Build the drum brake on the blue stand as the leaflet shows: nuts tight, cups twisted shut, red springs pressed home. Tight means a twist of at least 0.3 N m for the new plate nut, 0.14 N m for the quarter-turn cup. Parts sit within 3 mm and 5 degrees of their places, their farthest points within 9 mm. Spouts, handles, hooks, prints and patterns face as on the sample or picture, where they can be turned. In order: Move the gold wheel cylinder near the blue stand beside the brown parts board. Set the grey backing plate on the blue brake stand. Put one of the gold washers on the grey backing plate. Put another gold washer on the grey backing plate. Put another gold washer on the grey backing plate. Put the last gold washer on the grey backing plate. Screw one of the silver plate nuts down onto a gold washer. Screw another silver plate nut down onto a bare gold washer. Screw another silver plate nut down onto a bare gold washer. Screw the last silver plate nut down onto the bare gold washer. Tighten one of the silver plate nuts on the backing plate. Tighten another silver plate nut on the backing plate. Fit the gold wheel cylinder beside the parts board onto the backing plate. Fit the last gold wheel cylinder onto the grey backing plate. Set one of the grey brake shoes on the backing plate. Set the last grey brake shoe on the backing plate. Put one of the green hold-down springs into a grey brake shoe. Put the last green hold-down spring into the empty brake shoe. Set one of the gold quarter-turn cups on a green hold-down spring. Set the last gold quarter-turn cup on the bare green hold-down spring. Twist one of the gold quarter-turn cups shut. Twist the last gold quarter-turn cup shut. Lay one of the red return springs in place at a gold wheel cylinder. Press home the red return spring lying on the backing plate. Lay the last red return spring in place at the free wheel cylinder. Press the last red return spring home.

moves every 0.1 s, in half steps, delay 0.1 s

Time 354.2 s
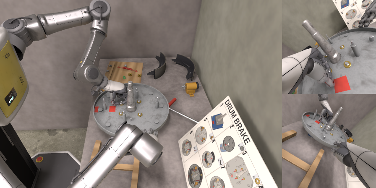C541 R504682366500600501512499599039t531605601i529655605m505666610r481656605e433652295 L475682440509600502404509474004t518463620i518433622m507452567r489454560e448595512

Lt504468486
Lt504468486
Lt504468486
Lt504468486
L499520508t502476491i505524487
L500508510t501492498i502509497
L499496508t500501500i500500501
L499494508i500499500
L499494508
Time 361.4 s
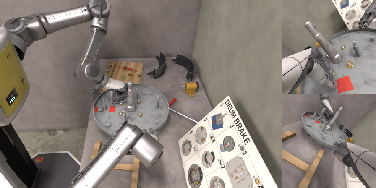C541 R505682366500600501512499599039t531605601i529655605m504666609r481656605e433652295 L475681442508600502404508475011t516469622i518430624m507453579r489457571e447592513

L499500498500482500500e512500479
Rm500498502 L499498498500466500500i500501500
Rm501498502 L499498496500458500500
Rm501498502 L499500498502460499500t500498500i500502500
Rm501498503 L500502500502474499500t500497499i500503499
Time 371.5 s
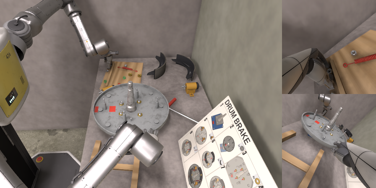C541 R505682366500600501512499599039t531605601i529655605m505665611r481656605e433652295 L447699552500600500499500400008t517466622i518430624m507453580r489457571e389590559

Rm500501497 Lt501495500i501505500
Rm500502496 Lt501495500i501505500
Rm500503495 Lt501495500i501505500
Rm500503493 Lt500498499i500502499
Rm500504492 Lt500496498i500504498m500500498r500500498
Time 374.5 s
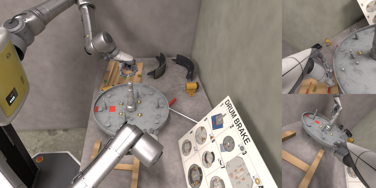C541 R505682366500600501512499599039t531605601i529655605m505665609r481656605e433652295 L485665472499600501401499489004t518462622i519433623m507451568r489453560e420578541

Rm499499499 L553482385497560500500e562492443
L552492388497558500500e565494436
Rm500500499 L542512408499548498500e558510443
Rm500500502 L529538437496532498500e545530463
L514554468496516498500e532546479
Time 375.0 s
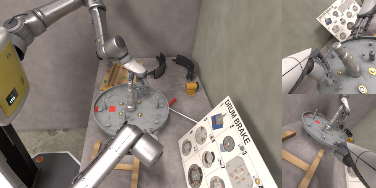C541 R505682366500600501512499599039t531605601i529655605m504665608r481656605e433652295 L497666446499600501406499534004t518462622i519433623m507451568r489453560e434578527

Rm500500502 L505552489497506500500
Rm501500501 L500536500
Rm501499502 L500516503
L498504501499500498500
Rm500500501
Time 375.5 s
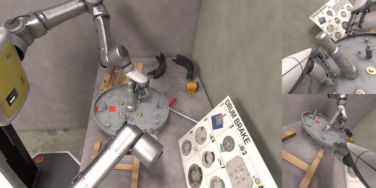C541 R505682366500600501512499599039t531605601i529655605m505666610r481656605e433652295 L498674445500600500407500536004t518462622i519433623m507451568r489453560e437585526

hold
Rm501500500
Rm501497503
Rm500499500
hold
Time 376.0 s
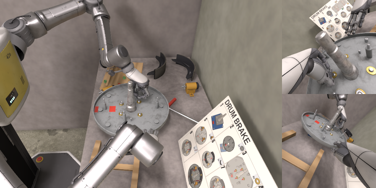C541 R505682366500600501512498599039t531605601i529655605m505664612r481656605e433652295 L498674445500600500407500536004t518462622i519433623m507451568r489453560e437585526

Rm500501498
Rm500501497
Rm500501497 L497498502
Rm500501497
Rm500501496 L498500501
Lt500494498
Rm500498499 Lt500494498
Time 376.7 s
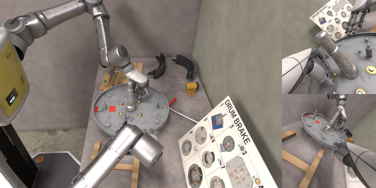C541 R505682366500600501512499599039t531605601i529655605m505666609r481656605e433652295 L498675445500600500407500536004t518462622i519433623m507451568r489453560e437585526

Rm500500499 Lt500494498
Rm500498503 L497508502t500494498
Rm500498504 L495520504t500494498
Rm500500502 L495524504t500494498
Rm500499501 L497518502t500494498i501507497
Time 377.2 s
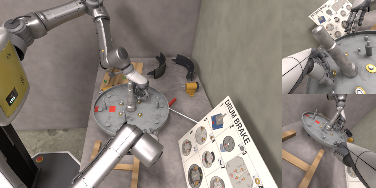C541 R505682366500600501512499599039t531605601i529655605m505665610r481656605e433652295 L497678446500600500407500536004t518462622i519433623m507451568r489453560e437588527

Rm500500501 L497514500t500494498
L497512500t500495498i501505498
Lt500498500i500502500
Rm500501500 L497504500t500501500i500499500
L496502491
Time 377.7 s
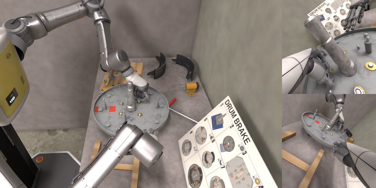C541 R505682366500600501512499599040t531605601i529655605m505666610r481656605e433652295 L497680445500600500407500536005t518463622i518432623m507451568r489453560e437590527

Rm500498501 L496498481
Rm500496504 L503496473
Rm500496504 L512496479
Rm500501497 L518498511i500501500
Rm500502496 L518498541i500502500e488490514
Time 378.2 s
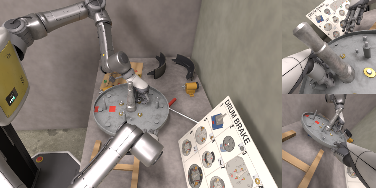C541 R505682366501600502512498599038t531605601i529655605m505664613r481656605e433652295 L499680441500600499407500537007t517465622i518432623m507451568r489453560e440591524

Rm500502496 L499498550t500497499
Rm500502496 L483498537t501492498
Rm500502496 L467502492t501493498
Rm500502495 L472500461t500498500m500500501
L495500452t500501500
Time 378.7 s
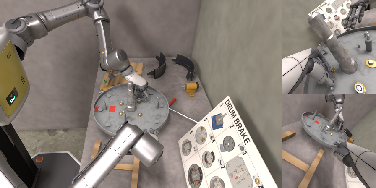C541 R505682366500600501512499599040t531605601i529655605m505666610r481656605e433652295 L496680445500600499407500536005t518461621i518429624m507451568r489452561e437591527

Rm500500497 L515498469i501506499
Rm500500499 L528496512t499504501i500502500m500501503r500502503e508492487
Rm500498504 L523498542i500499501m500501506r500501505
L503500555r500501505
L487500554t499504501i500499500m500500502r500501504
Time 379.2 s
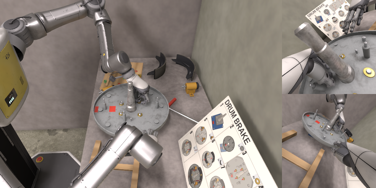C541 R504682364500600501513499599039t531605601i529655605m505665610r481656605e433652294 L497680442499600499407500538003t518462621i518433624m507452574r489454565e439590525

Rm500501500 L482500526m500500502
Rm500501499 L476502473r500501501
L496500454t500499500
Rm500500499 L516500464i501507498
Rm499499501 L529498506r500501501
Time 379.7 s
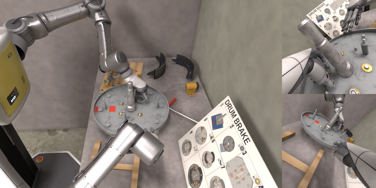C541 R505682366500600501512499599040t531605601i529655605m505666609r481656605e433652295 L497681441500600500407500536007t517466622i518433624m507452576r489456567e440591524

L523498542i500501500m500500502r500501503e489490513
Rm500499501 L499500550i500499500
L480500537
L466502490t501496499m500500501
Rm500499501 L471498460
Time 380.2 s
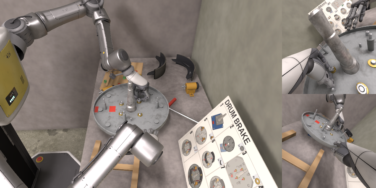C541 R505682366500600501512499599039t531605601i529655605m505666609r481656605e433652295 L497681446500600500407500536007t517464622i518429624m507453578r489456569e437590528

Rm500499502 L495498452t500502500
L515500469i501505499
L531498512t500502500i500502500m500500501
L523500542r500500501e490488510
L500500552m500500501e479490525
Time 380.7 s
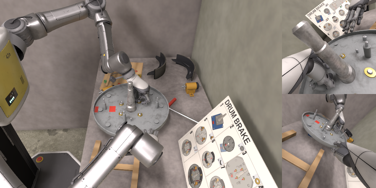C541 R504682365500600501512499599039t531605601i529655605m505666610r481656605e433652295 L499681444500600500407500537012t516471623i518433624m507453579r489457570e439590525

Rm500499501 L480498534t501494499m500500501
L466500490i500499500
L471500460
Rm499499501 L495500452i501503499
L518500470t500501501
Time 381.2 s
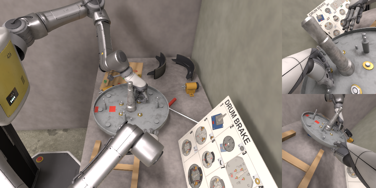C541 R505682366500600501512499599039t531605601i529655605m505666610r481656605e433652295 L497681441500600500407500536006t517465622i518432624m507453579r489456571e439591525

L531498512
L523500542t500501500
L499500550m500500501
L479500535e481494521
L466500490t501497499e500498500
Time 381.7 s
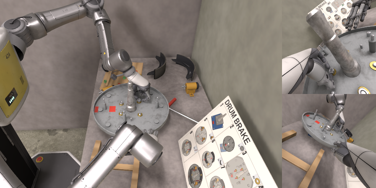C541 R505682366500600501512499599039t531605601i529655605m504666610r481656605e433652295 L498681448500600500407500536005t517465622i519433624m507453580r489456571e436590528

L471498460
Rm500499501 L493500453t500502501i500503499
L518500470t500501501
L533498511
L523500542
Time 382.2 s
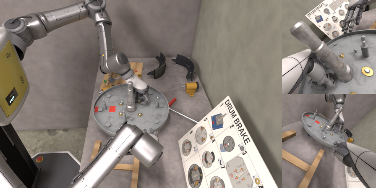C541 R505682366500600501512499599039t531605601i529655605m504666610r481656605e433652295 L499681441499600500407500537008t517467623i518432624m507453580r489456571e440591524

Rm501499501 L499500550
L479498535
L466500490t501497499
L471500460e518504477
L493502453
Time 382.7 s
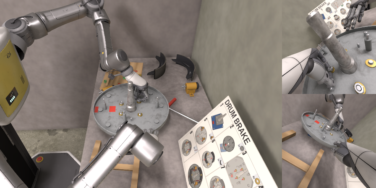C541 R505682366500600501512499599039t531605601i529655605m505666610r481656605e433652295 L495681443500600500407500536007t517465622i518430624m507453580r489456571e438591527

L519500471t500501500r500501500
L531496512
L523498542
L499498550
Rm499499501 L481500539
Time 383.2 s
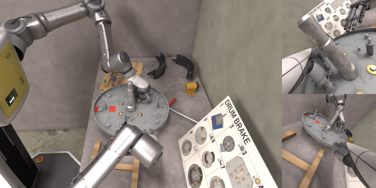C541 R504682366500600501512499599039t531605601i529655605m505665610r481656605e433652295 L499681447500600500407500536009t517468623i518432624m507453580r489457571e437591527

L476502515
L486500505
Rm499499502
Lt499505502
Lt499506502
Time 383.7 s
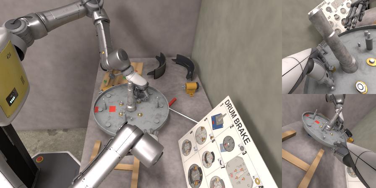C541 R505682366500600501512499599039t531605601i529655605m505666610r481656605e433652295 L497681448500600500407500536003t518462622i518431624m507453580r489457571e436591529

Rm500499501
Rm499500500 L492502499t499507501
Rm499500500 L484500477t498508501
Rm500500501 L478500456t498509501i500503499e523504474
Rm500499501 L496500454i501505498
Rm501498502 L519500471t500499500i501507498
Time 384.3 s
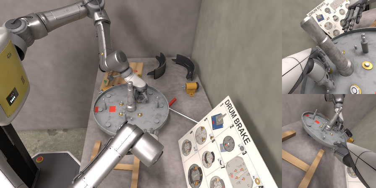C541 R505682366500600501512499599039t531605601i529655605m504666610r481656605e433652295 L496681442500600500407500536012t516470623i518432624m507453580r489457571e439591525

L531498512t501496499i501502499
Rm501500499 L523498542i500499500
L498498548
Rm500501498 L477498529t501493499i499499501
L465500489t501496500
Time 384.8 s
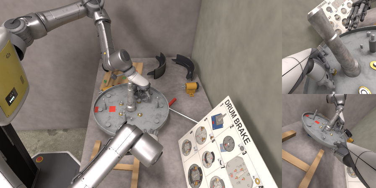C541 R505682366500600501512498599039t531605601i529655605m505665612r481656605e433652295 L497681448500600500407500536005t517464622i518432624m507453580r489457571e436591528

Rm500501497 L472500458
Rm500501497 L495502452e529504464
Rm500501496 L519500471t500501500i501505498
Rm500501496 L531496512t500502500
Rm500499498 L523498542i500501500
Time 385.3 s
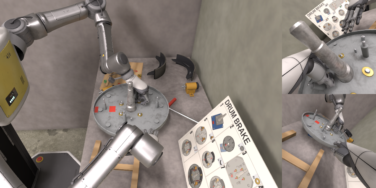C541 R505682366500600501512499599039t531605601i529655605m505666609r481656605e433652295 L499681441499600499407500537008t517467623i518433624m507453580r489457571e440591524

Rm500501498 L502500553i500499500
Rm500498503 L480500537t501494499
Rm500498504 L466500490t501496499
L471498460
Rm500499501 L493500453i500503499e527504466
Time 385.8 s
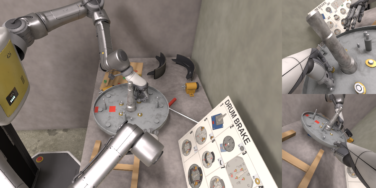C541 R505682366500600501512499599039t531605601i529655605m505665610r481656605e433652295 L495681443500600500407500536007t517465622i518430624m507453580r489457571e438592527

Rm500499501 L519500471t500501501i501505499
Rm500499502 L533498511i500502500
Rm500499502 L523500542t500501500
Rm500499502 L502500553
Rm500500501 L480500537t501494498
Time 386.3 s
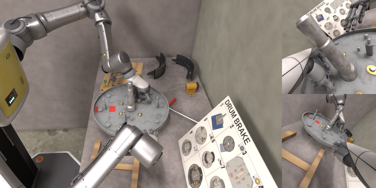C541 R505682366500600501512499599039t531605601i529655605m505665610r481656605e433652295 L499681447500600500407500536008t517467622i518433624m507453580r489457571e437591527

L466500490
Rm500501499 L471498460e518504477
L493500453
L519500471t500501500i501505498
L531498512
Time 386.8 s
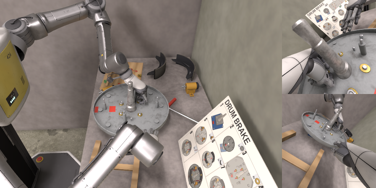C541 R505682366500600501512499599040t531605601i529655605m505667609r481656605e433652295 L497681441500600500407500536006t517465622i518433624m507453580r489457571e440592524

Rm500501499 L525500544t500501501i500501500
Rm500499500 L503500555i500500501
Rm500501499 L487500554i500499500
L471504504
Rm500500499 L472500461e518502480
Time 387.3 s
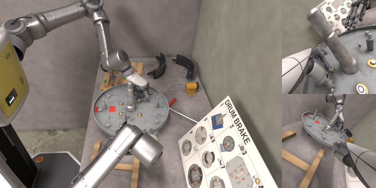C541 R505682367500600501512499599040t531605601i529655605m505667609r481656605e433652295 L497681448500600500407500536005t518462622i518430624m507453580r489457571e436592529

Rm500501499 L492502451i500502499
Rm500499501 L515498467i501505499
Rm500500499 L530498510
Rm500499500 L525498541i500501500
Rm500499500 L502500553
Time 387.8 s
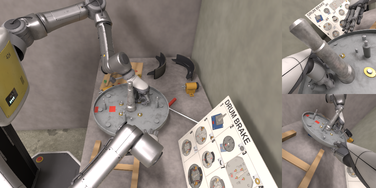C541 R504682365501600501512499599039t531605601i529655605m505665612r481656605e433652295 L500681445500600500407500536012t516471624i518433624m507453580r489457571e439592525

Rm500500499 L480500537
Rm500501497 L466502490t501496499
Rm499502496 L471500460e518506477
Rm499502496 L493500453t499503500e527502466
Rm499503494 L519500471
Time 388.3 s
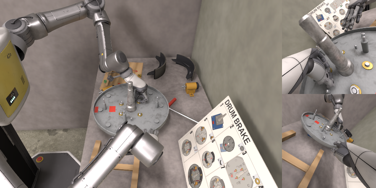C541 R505682366501600502512498599039t531605601i529655605m505665612r481656605e433652295 L496682441500600500407500536006t517465622i518432624m507453580r489457571e439592525

Rm499504493 L531498512
Rm500504492 L523500542
Rm500505491 L500498552
Rm500502496 L480498537t501494499
Rm500498504 L466500490
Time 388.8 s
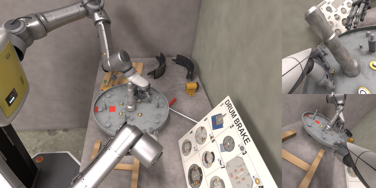C541 R505682366500600501512499599041t531605601i529655605m505670603r481656605e433652295 L498681448500600500407500536006t517465622i518432624m507453580r489457571e436592528

Rm500498504 L471500460e518504480
Rm500496505 L493500453t499503501
L519500471
L531498512
Rm500499502 L523500542t500501500
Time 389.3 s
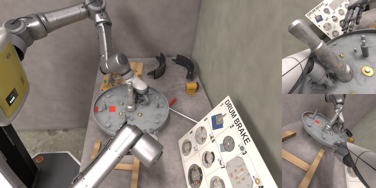C541 R505682366500600501512499599039t531605601i529655605m504666609r481656605e433652295 L499682442499600499407500537011t516470623i518432624m507453580r489457571e440592524

Rm500499502 L500498552
Rm500499501 L480500534t501494499
L466500490t501496499
L471500460e518502480
L493500453e529502462
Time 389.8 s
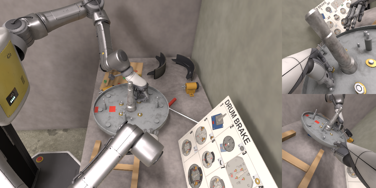C541 R505682366500600501512499599039t531605601i529655605m505666610r481656605e433652295 L495682443500600499407500536006t517464622i518430624m507453580r489457571e438592527

L518500470t500502500i501506498
Rm500499501 L531498512t500502501i500502500
L523498542
Rm500499502 L502498553i500499500
Rm500500501 L486500552
